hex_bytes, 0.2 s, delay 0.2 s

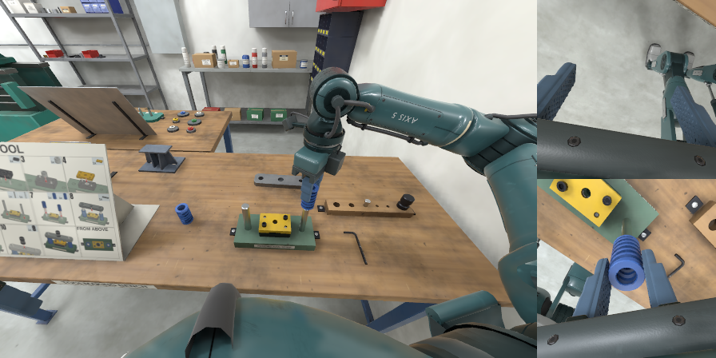R 96 290 289, 0 100 0, 63 0 78, 31. L -433 341 68, 0 100 0, 98 0 22, 97. Base. Head -13 41. Camera 475, 0 66 75, 100 0 0

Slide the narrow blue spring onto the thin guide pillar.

7FE80A83C800800800CE68008008008008008001E7800800800800800
